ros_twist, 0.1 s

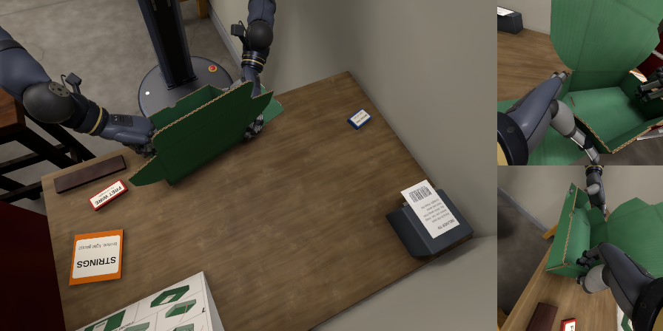R 603 -260 46, 24 -3 -97, 17 99 1, 5, tips 9 39 122, 23 56 123, 4 62 123, -10 43 56, -22 42 51. L 591 -40 35, 6 -80 -59, -100 -8 1, 96, tips 15 36 106, 20 -131 106, 4 -130 108, -13 -131 104, -31 -125 83. Base. Camera 957 -207 631, -32 23 -92, 48 87 5

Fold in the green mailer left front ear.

right_twist: {linear: {x: 0.000, y: 0.000, z: 0.000}, angular: {x: 0.00, y: 0.00, z: 0.00}}
right_gripper: {position: 0.000}
right_thumb: {thumb_x: 0.000, thumb_y: 0.000, thumb_z: 0.000}
right_index: {index_x: 0.000, index_y: 0.000, index_z: 0.000}
right_middle: {middle_x: 0.000, middle_y: 0.000, middle_z: 0.000}
right_ring: {ring_x: 0.000, ring_y: 0.000, ring_z: 0.000}
right_little: {little_x: 0.000, little_y: 0.000, little_z: 0.000}
left_twist: {linear: {x: -0.004, y: -0.011, z: -0.004}, angular: {x: 0.00, y: -0.01, z: 0.07}}
left_gripper: {position: 0.096}
left_thumb: {thumb_x: 0.000, thumb_y: 0.000, thumb_z: 0.000}
left_index: {index_x: 0.000, index_y: 0.000, index_z: 0.000}
left_middle: {middle_x: 0.000, middle_y: 0.000, middle_z: 0.000}
left_ring: {ring_x: 0.000, ring_y: 0.000, ring_z: 0.000}
left_little: {little_x: 0.000, little_y: 0.000, little_z: 0.000}
cmd_vel: {linear: {x: 0.000, y: 0.000}, angular: {z: 0.00}}
